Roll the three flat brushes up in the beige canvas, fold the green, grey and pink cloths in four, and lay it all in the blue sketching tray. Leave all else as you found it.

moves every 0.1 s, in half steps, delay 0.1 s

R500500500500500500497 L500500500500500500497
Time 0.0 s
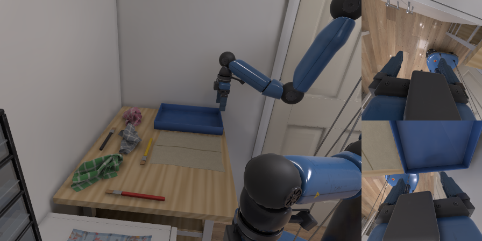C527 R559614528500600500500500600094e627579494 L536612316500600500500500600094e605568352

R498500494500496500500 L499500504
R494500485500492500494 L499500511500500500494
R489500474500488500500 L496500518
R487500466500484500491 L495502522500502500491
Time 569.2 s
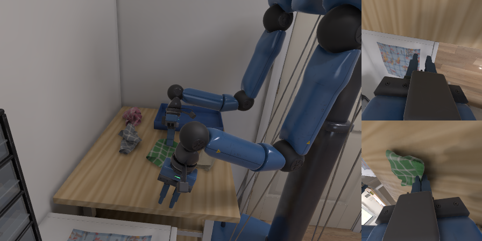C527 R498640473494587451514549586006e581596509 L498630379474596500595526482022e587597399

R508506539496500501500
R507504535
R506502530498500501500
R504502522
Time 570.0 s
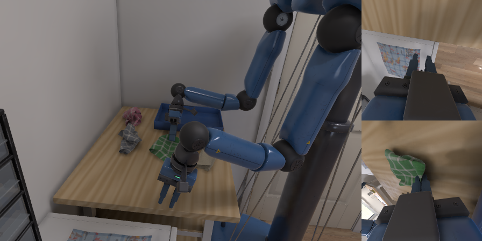C527 R500642485492585448513553584006e585597512 L498630379474596500595526482022e587597399

hold
hold
hold
hold
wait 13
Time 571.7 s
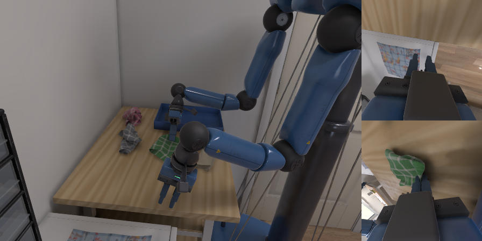C527 R500642485492585448513553584006e585597512 L498630379474596500595526482022e587597399

hold
hold
hold
hold
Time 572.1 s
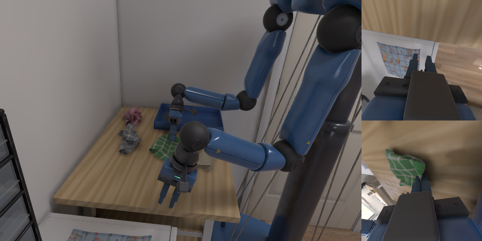C527 R500642485492585448513553584006e585597512 L498630379474596500595526482022e587597399

hold
hold
hold
hold
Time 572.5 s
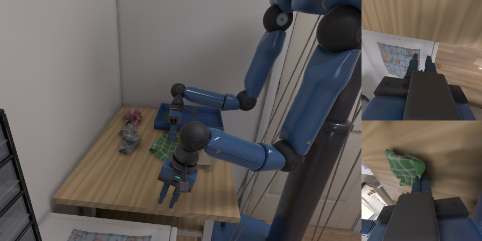C527 R500642485492585448513553584006e585597512 L498630379474596500595526482022e587597399

hold
hold
hold
hold
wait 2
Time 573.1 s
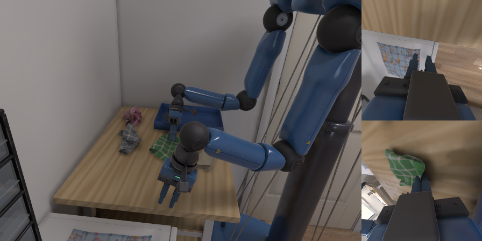C527 R500642485492585448513553584006e585597512 L498630379474596500595526482022e587597399

R500498500500500500510
hold
R500498500500500500506
hold
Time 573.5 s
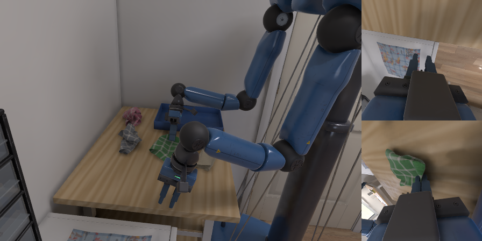C527 R500642485492585448513553584011e585597512 L498630379474596500595526482022e587597399

R502498501
R502496501
R501496502500500500512
R500494500
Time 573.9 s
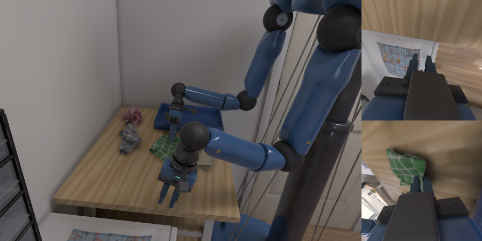C527 R501641486492585448513553584012e585597512 L498630379474596500595526482022e587597399

R500494500 L501500504500498500500
R501492502 L499500513501494498500
R502488506 L498498525503488497500
R500484508 L496496540505482495500
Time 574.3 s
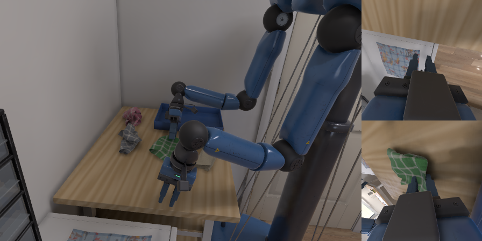C527 R501640486492585448513553584024e585597512 L498630381475597500596525485022e587597400

R500484508 L495496551505478495500
R500482508 L495498559505474495500
R500482508 L496498563506472492500
R500484506 L495498559508472492500
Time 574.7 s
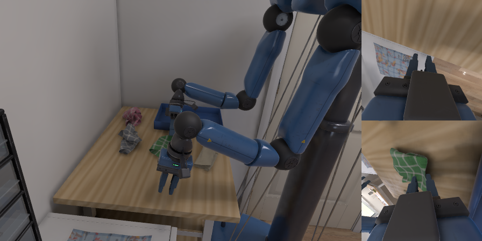C527 R501636488492585448513553584024e584597512 L497629393479598499598521503022e585597401

R501486502 L495498553506472492500
R503488495504502499500 L494500547504474493500
R507492486510506497500 L494500547505474495500
R510494475517508493500 L492500548505472495500
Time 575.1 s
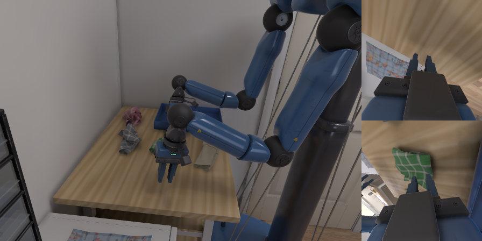C527 R501633488492586450514551585024e584597512 L496629404485599499596515524022e581596403

R510494468521510492500 L491500546504472493500
R511494464523512492500 L493502543504472493500
R513496463525512491500 L492502541504474493500
R512496466523510492500 L493502537503476495500
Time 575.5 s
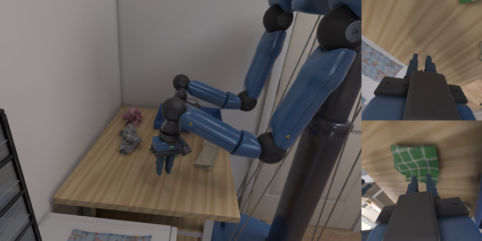C527 R503632481493594465524535590024e585597510 L494630414490599499589509545022e576595406

R511496470519508493500 L494500531503480495500
R508498477515506496500 L497500521503486497500
R507498486510504497500 L499500513501492498500
hold
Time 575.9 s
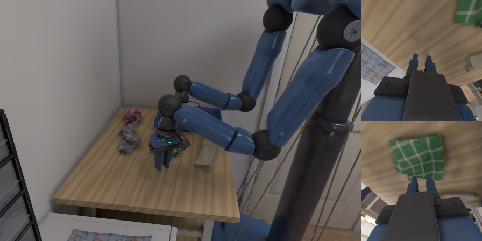C527 R506632475496598479531521593024e583597506 L493630420493600500582506557022e572594408

hold
R500500500 L500500500
hold
R497502497502498499500
R489506490506496498500
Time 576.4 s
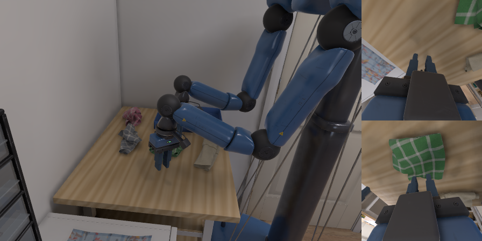C527 R506632474496598480531521593024e582596506 L493630421494600500582505557022e572594408

R483512484512492499500
R478516479516490498500
R475518477516488498500
R475520477516488498500
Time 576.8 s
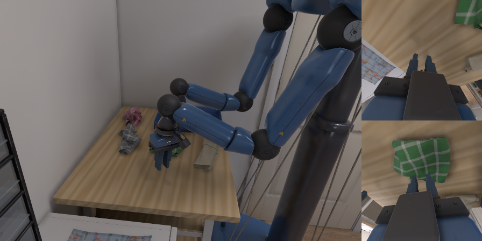C527 R502634471498599488526512596024e577595503 L493630420493600500582505557022e572594408

R480520480516490498503
R486520485512492499500
R489520490506496500500
R495518497
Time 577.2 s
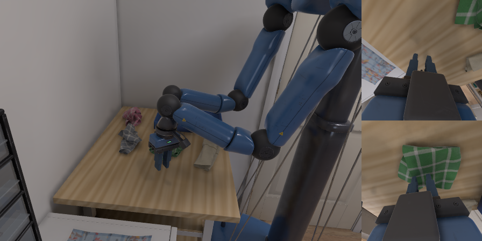C527 R498639467500600499519501598024e570592498 L492630420494600500582505557022e572594408

R500516500
R502514501500500500500
R500510500500500500497
R499506498500500500496
